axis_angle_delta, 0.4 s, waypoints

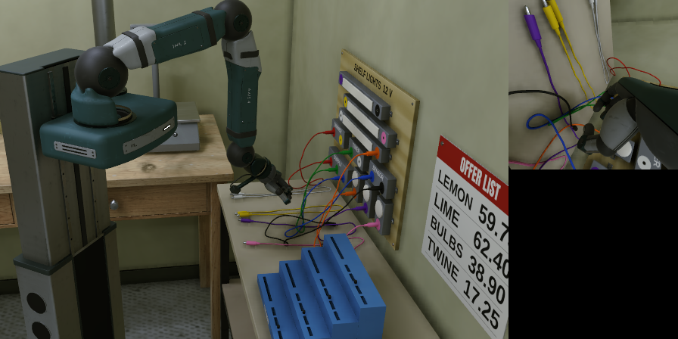R 373 414 87, 73 7 -68, -27 94 -19, 15, tips 17 26 107, 17 68 108, 7 43 74. Base. Camera 879 -1002 854, -37 83 -41, 91 41 2

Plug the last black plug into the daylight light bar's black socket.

position: 1.0 0.7 -5.9; rotation: 0.21 0.18 -0.96 0.8; gripper: 1.4; thumb: 0.0 0.0 0.0; index: 0.1 0.1 0.0; middle: 0.0 0.0 -0.1
base: 0.0 0.0 0.0
